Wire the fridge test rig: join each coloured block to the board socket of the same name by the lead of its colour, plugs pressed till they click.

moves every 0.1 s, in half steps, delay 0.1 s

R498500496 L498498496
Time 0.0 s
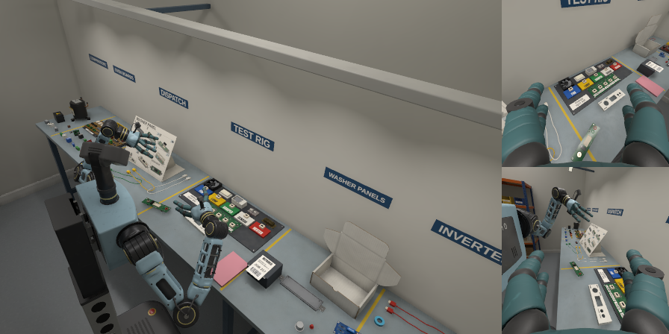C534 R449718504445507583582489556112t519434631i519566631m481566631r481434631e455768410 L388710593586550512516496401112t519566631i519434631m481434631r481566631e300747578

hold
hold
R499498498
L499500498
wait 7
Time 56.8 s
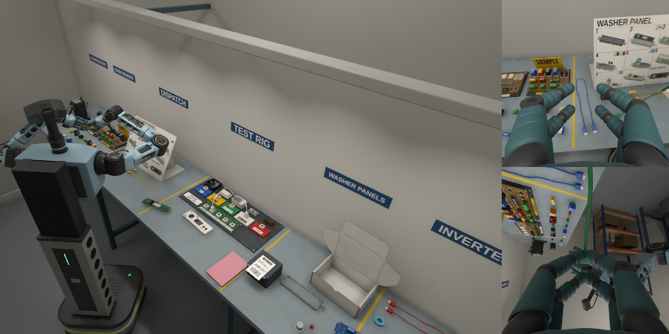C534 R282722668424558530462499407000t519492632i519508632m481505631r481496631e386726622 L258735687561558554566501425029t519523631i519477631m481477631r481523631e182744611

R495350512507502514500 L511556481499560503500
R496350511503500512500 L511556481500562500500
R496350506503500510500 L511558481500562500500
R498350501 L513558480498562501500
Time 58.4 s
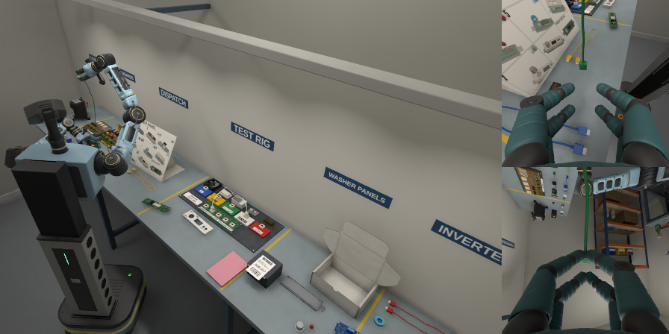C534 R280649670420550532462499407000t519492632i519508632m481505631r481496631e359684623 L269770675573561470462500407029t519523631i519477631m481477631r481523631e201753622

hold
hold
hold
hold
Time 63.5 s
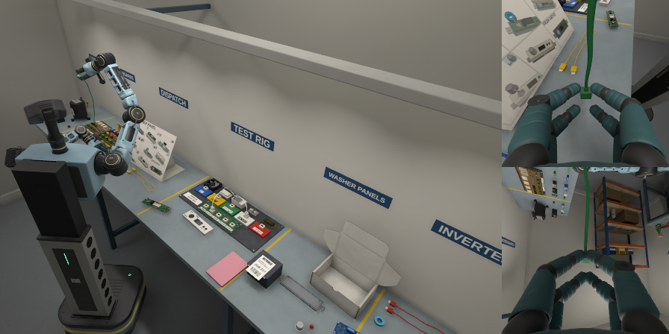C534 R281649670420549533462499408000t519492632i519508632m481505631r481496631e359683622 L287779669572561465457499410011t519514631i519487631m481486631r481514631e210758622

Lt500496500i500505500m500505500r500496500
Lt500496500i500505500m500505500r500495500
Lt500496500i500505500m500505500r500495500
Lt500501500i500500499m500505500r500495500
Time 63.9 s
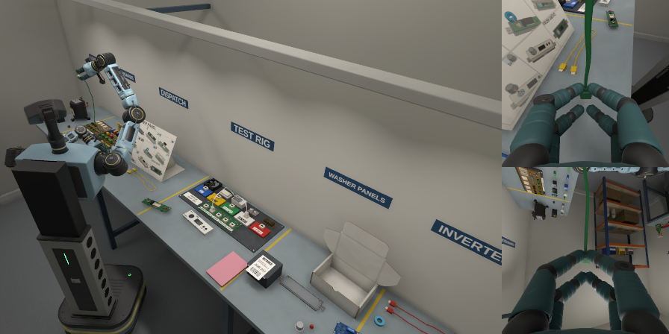C534 R281649670420549533462499408000t519492632i519508632m481505631r481496631e359683622 L287779669572561465457499410003t519510631i519491631m481491631r481509631e210758622

Lt500501500i500500499m500505500r500495500
Lm500506500r500495500
Lm500506500r500494500
Lt500494498i500507497m500509496r500491496
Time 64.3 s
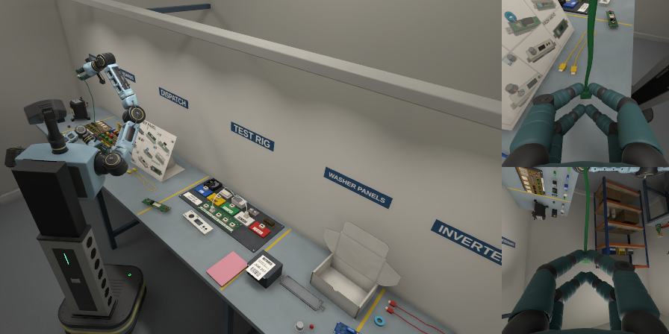C534 R281649670420549533462499408000t519492632i519508632m481505631r481496631e359683622 L287779669572561465457499410004t519511631i519491631m481494633r481507632e210758622

Lt500484493i500522489m500524486r500476486
Lt500476486i500533478m500535473r500465473
Lt500475485i500536474m500538470r500463470
Lm500537470
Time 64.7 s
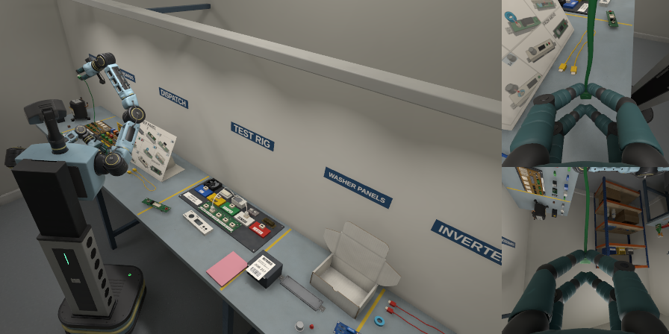C534 R281649670420549533462499408000t519492632i519508632m481505631r481496631e359683622 L287779669572561465457499410001t519509631i519492630m481495632r481505632e210758622

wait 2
R506504499495506507500 L496490500500494500500
R512512501486512513500e530520507 L492480502500488500500
R522520505475522526500e552538510 L486466507502478499500
R530528507466528535500 L482456509502470499500
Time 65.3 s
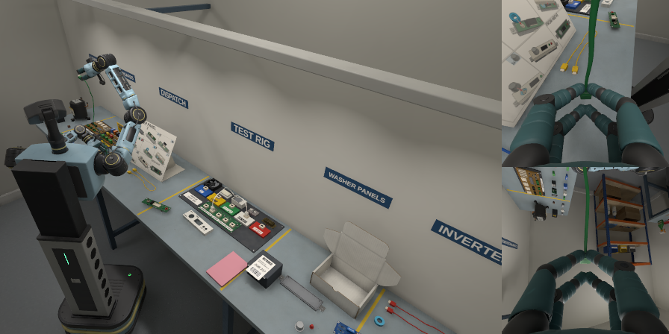C534 R281649671419548534459495409000t519492631i519508632m481505631r481496631e360684623 L286778669573561468460499408001t519509631i519492630m481495632r481505632e209758622

R536532509460532542500 L478448511502466499500e455492484
R537536508458534543500 L478444511500464500500
R536536509457534543500 L477442511499462498500
R536536509457536543500 L477442511499462498500
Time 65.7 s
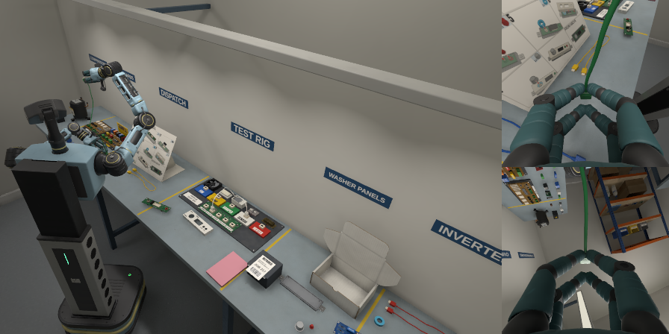C534 R286654673416538540448468421000t519492631i519508632m481505631r481496631e370692624 L283770672577561482477499403001t519509631i519492630m481495632r481505632e202757619

R536536509455536544500 L477442511501462497500
R536536509455536544500 L478442513501462497500
R537536508455534544500 L478442513502462499500
R537536511457534543500 L478442513502462499500
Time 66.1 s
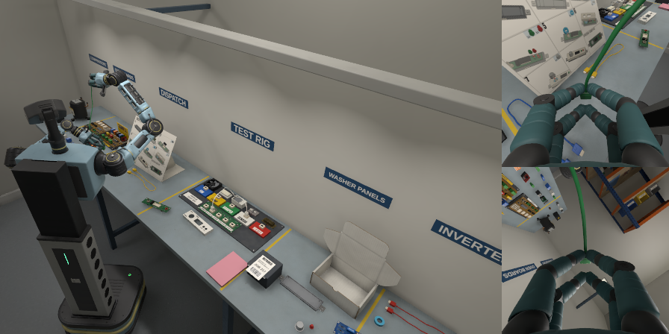C534 R292660675417528548446439442000t519492631i519508632m481505631r481496631e380700623 L280762674580560498497500400001t519509631i519492630m481495632r481505632e196756616

R537536511458534545500e554534474 L479442512502462499500
R536536509457536543500e548530474 L478442513502462499500
R536536509457536543500e543526474 L479442512501462497500
R536536509455536544500e540524474 L478442511501462497500
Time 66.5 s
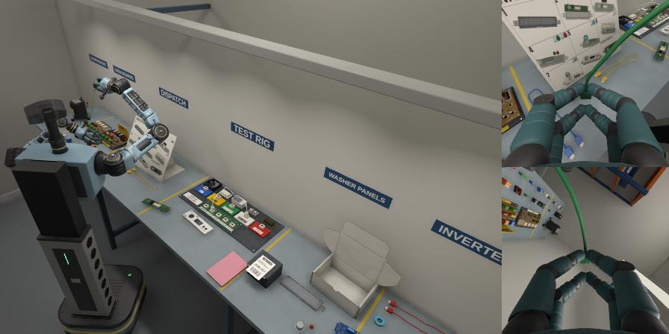C534 R297665677421521558455417468000t519492631i519508632m481505631r481496631e388706619 L276753677579560514517500402001t519509631i519492630m481495632r481505632e192754614

R534534510456536546500 L479440512501462497500
R534534510456536546500 L478442513502464499500
R534534510457536543500 L479442512500464500500
R536534509457536543500 L478442513502462499500
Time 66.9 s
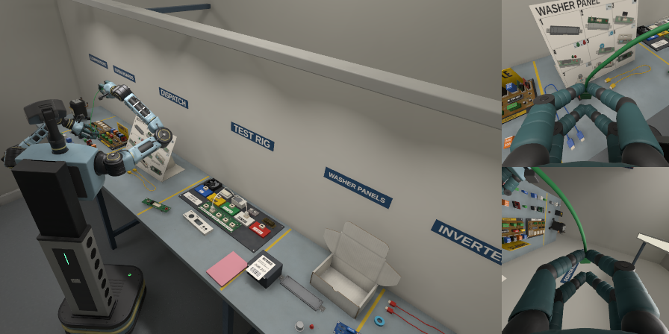C534 R303670679429517568473404496000t519492631i519508632m481505631r481496631e394709615 L273744680575560530536500407001t519509631i519492630m481495632r481505632e188751614

R534534510457536543500 L479442512502462499500
R536534509456538546500 L479442512502462499500
R534532510456538546500 L479442512502462499500
R535532512456538546500 L479442512501462497500
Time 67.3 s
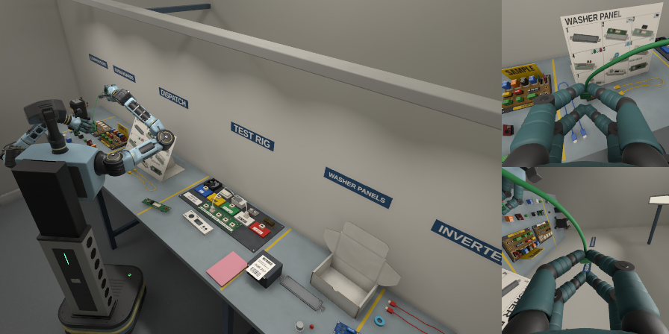C534 R308676681438518577497402521000t519492631i519508632m481505631r481496631e397712613 L269736682567559544554501416001t519509631i519492630m481495632r481505632e186747614

R535532512457536543500 L479442512501462497500
R535532512457536543500 L479440512502462499500
R534532510457536543500 L479442512500462500500
R534532510455538544500 L479442512500462500500
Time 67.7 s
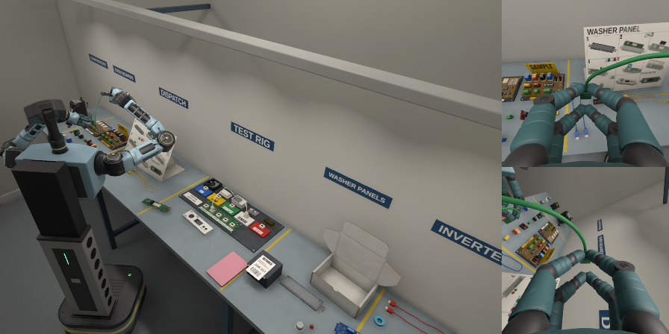C534 R314681684449524583525412541000t519492631i519508632m481505631r481496631e398713612 L266727685558559557570501428001t519509631i519492630m481495632r481505632e186743616

R535532512456538546500 L479442512502462499500
R535532512456538546500 L480442514502462499500
R535532512457538543500 L480442514502462499500
R535532512457538543500 L480442514502460499500
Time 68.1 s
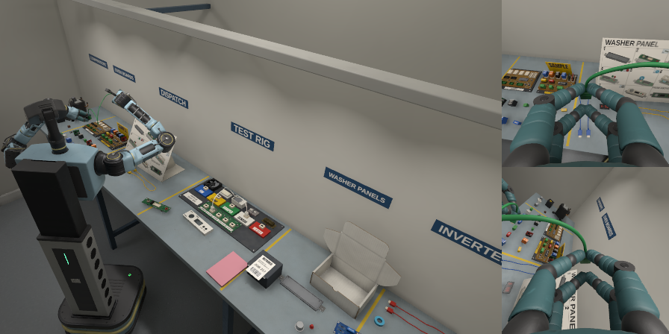C534 R319686686458532585553433551000t519492631i519508632m481505631r481496631e397714613 L262719688546558567583500444001t519509631i519492630m481495632r481505632e188738620

R535532512457536543500 L478442515502460499500
R535532512457536543500e497502504 L479442512502460499500
R535532512457536543500e497502504 L479440512502462499500
R535532512457538543500e497502504 L479442512502462499500
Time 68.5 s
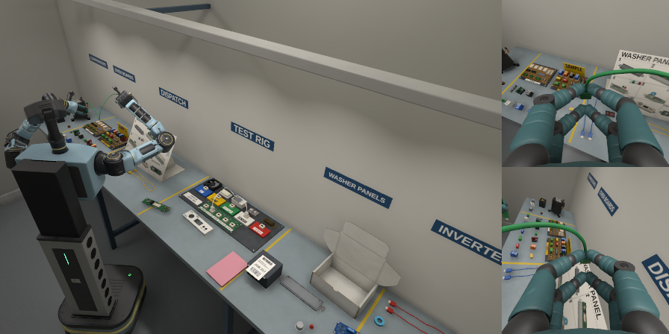C534 R325691688466543584576460551000t519492631i519508632m481505631r481496631e397715614 L259710690531558575592500462001t519509631i519492630m481495632r481505632e192732624

R535530512458536543500e495502504 L480444514500464500500
R532528511461534539500 L482448513500466500500
R526522507468526531500 L487456509500472500500
R521518506476520523500 L489466505502478499500
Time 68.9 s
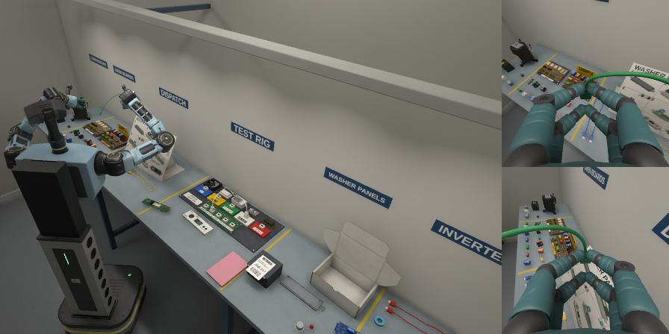C534 R330696690470553579590488542000t519492631i519508632m481505631r481496631e396715614 L256702693517558580598500479001t519509631i519492630m481495632r481505632e196725628

R512510501485514514500
R504504500493508508500
hold
hold
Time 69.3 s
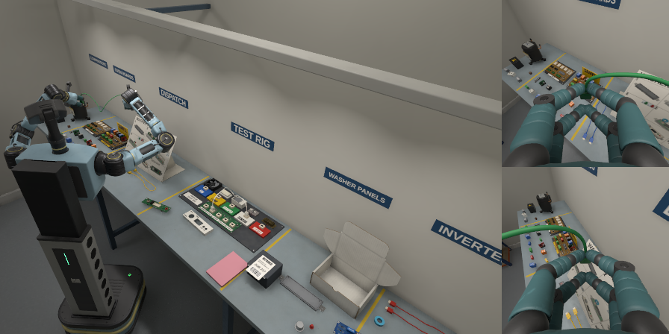C534 R332698691471558577594499535000t519492631i519508632m481505631r481496631e396715614 L255699694511557581599500487001t519509631i519492630m481495632r481505632e199722630

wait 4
L498500496
hold
hold
hold
B499498498
B497493493
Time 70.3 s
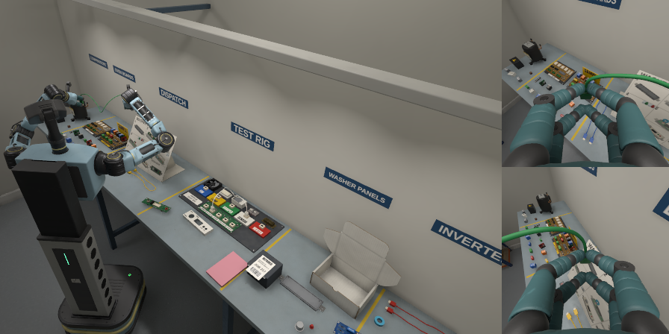C534 R332698691471558577594500535000t519492631i519508632m481505631r481496631e396715614 L255699694511557581599500487001t519509631i519492630m481495632r481505632e199722630

B494486484
B490478475
R510498493 B486470466
B482462459
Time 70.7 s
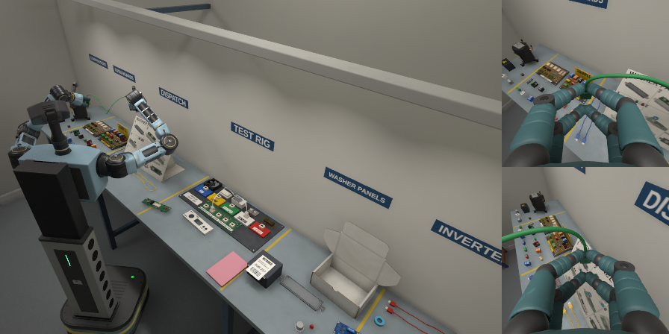C534 R345698686476558578595499530000t519492631i519508632m481505631r481496631e403715607 L268699692516557580598499482001t519509631i519492630m481495632r481505632e207722631

B479456452
B476451445
B473446439
B471442434
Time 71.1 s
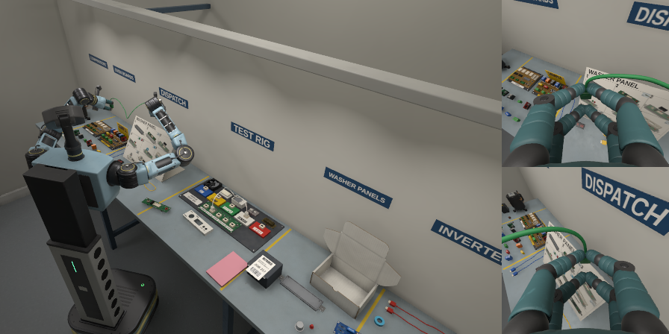C534 R383698666487558581599500516000t519492631i519508632m481505631r481496631e427715582 L307699684527557577595500468001t519509631i519492630m481495632r481505632e236722632

L502496495501498502500 B469439431
B467436428
R500498496 B466434426
L499498494500500500500 B466433424
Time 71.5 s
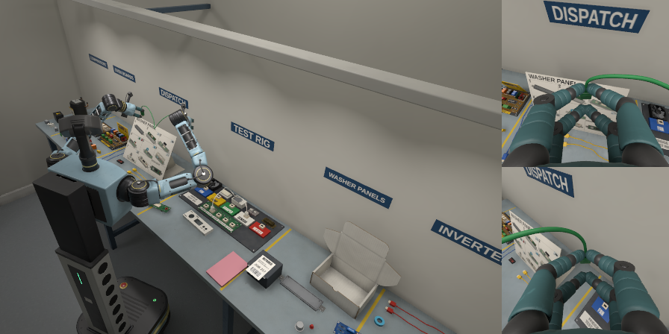C534 R429698630503558582600500496000t519492631i519508632m481505631r481496631e455715540 L359699662541558571587500450001t519509631i519492630m481495632r481505632e277722626

B466434425
B467435426
B468437429
B470440432
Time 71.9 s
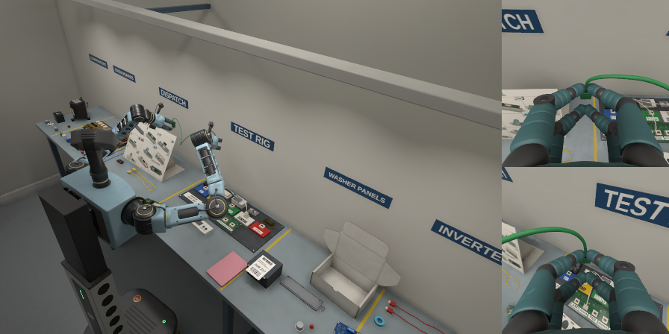C534 R470698582521557579597500475000t519492631i519508632m481505631r481496631e475715489 L408699628555558560574500432001t519509631i519492630m481495632r481505632e320721611

B472444436
B474448441
B477453447
B480459454
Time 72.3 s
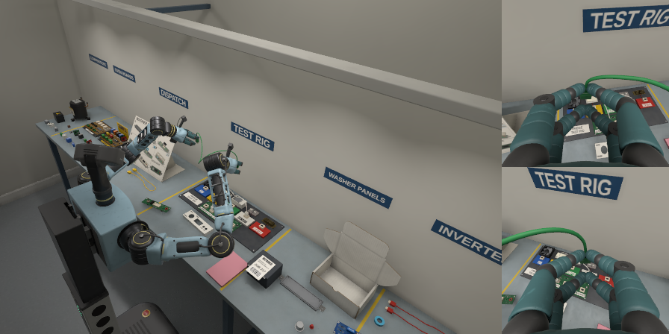C534 R495698536535557574591500458000t519492631i519508632m481505631r481496631e484715442 L442699593565558550560500420001t519509631i519492630m481495632r481505632e354722591

B484466462
B487473470
B491481478
B495488487
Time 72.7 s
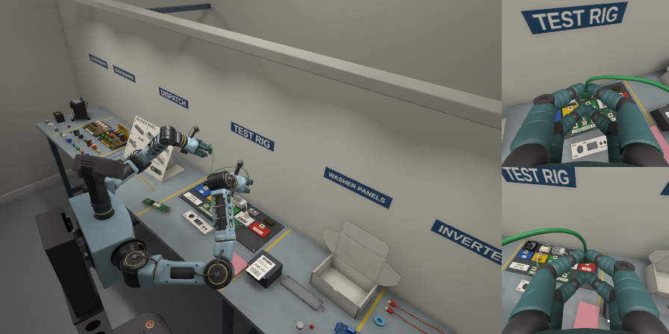C534 R505698507542557570586500449000t519492631i519508632m481505631r481496631e484715413 L459699569570558543552500414001t519509631i519492630m481495632r481505632e373722575

hold
hold
hold
L496498500
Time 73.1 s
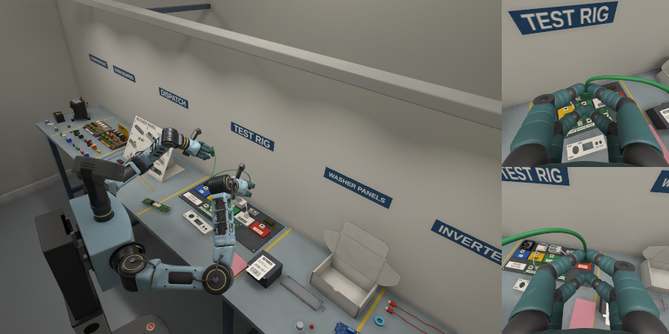C534 R506698504543558569585500447000t519492631i519508632m481505631r481496631e484715407 L461699567570558541551500414001t519509631i519492630m481495632r481505632e376722572

hold
hold
hold
hold
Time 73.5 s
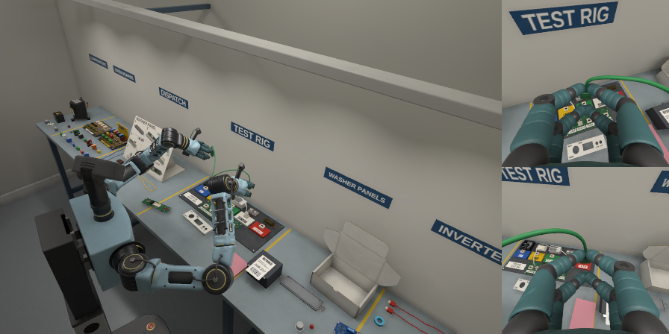C534 R506698503543557569585500447000t519492631i519508632m481505631r481496631e484715406 L461699566571558541550500414001t519509631i519492630m481495632r481505632e376722572

hold
hold
hold
hold
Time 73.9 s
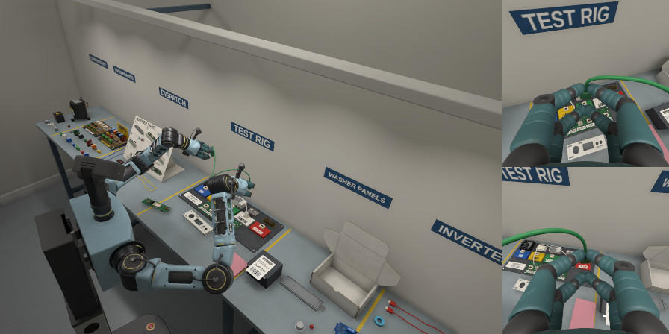C534 R506698504543558569585500447000t519492631i519508632m481505631r481496631e484715406 L461699567571558541550500414001t519509631i519492630m481495632r481505632e376722572

R495518507500502500500 L504522503500498500500
R493540517498502501500 L513548509498496501500
R487572533496506502500 L526584516498492501500
R486596545497506504500 L536612523496490502500
R483612553495508504500 L542632526496488502500
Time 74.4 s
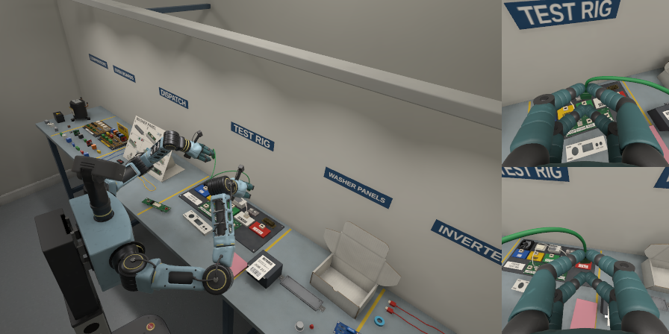C534 R505703506544558569584500446000t519492631i519508632m481505631r481496631e484717407 L462704568570558542552500415001t519509631i519492630m481495632r481505632e376725572

R483620555495508504500 L545640529496486502500e488560495
R480622554495508504500 L545644529497486504500
R480624554495508503500e498542532 L546642531497486504500
R480622554496508502500 L545644529497486504500
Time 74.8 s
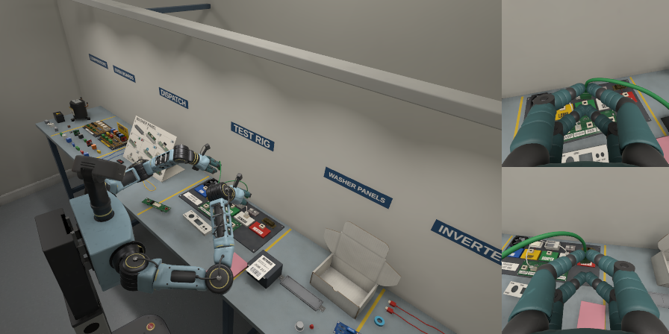C534 R504721514546561565582500443000t519492631i519508632m481505631r481496631e484724411 L470725572566560546558499418001t519509631i519492630m481495632r481505632e374734571

R480622554496510502500 L545644529496486502500
R480624554497510504500 L545646529496486502500
R480624554495508504500 L544646527496486502500e515548472
R481624556495508504500 L544646527496488502500e519542471
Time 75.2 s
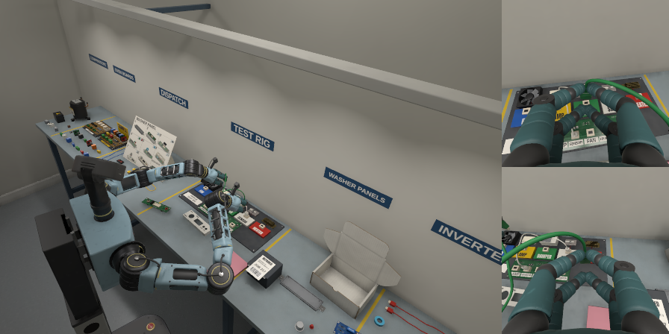C534 R501740522548563561579500439000t519492631i519508632m481505631r481496631e484731417 L477747577561562549564498423001t519509631i519492630m481495632r481505632e375742568

R483620555495508504500 L541644525498488501500e521540470
R481618552495508503500 L536642523498490501500e522540467
R483608548496508502500 L528632517498492501500e522538467
R485588538496506502500 L520610513e517532472
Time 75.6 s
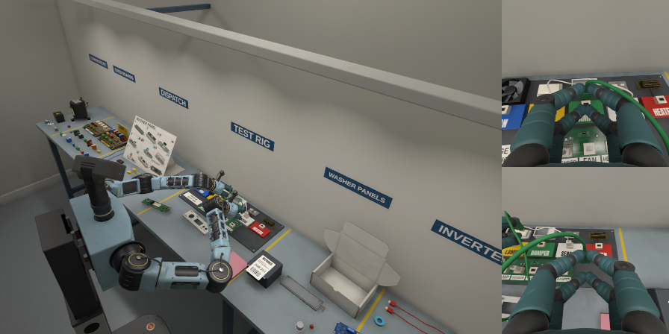C534 R499758531549566558576500435000t519492631i519508632m481505631r481496631e481738425 L484769581557563552569498427001t519509631i519492630m481495632r481505632e378749564

R487566529 L512582505500496500500e512522479
R490540516 L505550502500498500500
R495520507500502500500
hold
